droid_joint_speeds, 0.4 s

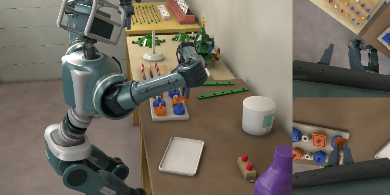R joints 122 39 -107 110 -66 85 -115, 407 -144 117, 0 0 -100, 2 -100 0, 12. L joints -9 125 27 84 124 -107 10, 379 443 283, -1 0 -100, 0 -100 0, 40. Torso joints 259. Base. Camera -409 -1443 862, 39 81 -45, 90 -44 -1

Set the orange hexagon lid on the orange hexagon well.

[-0.04, -0.73, 0.07, -0.65, 0.19, -0.01, 0.37, 0.92, 0.00, 0.00, 0.00, 0.00, 0.00, 0.00, 0.00, 0.63, 0.001, 0.000, 0.000, 0.000]
